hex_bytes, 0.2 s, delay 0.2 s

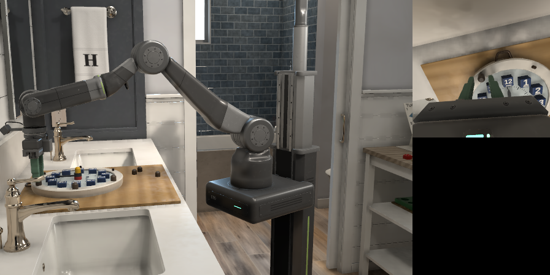R -512 347 1292, 0 100 0, -10 0 100, 33. Base. Camera 1315, 0 17 98, 100 0 0

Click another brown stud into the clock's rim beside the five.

6488C8794800800800B44800800800
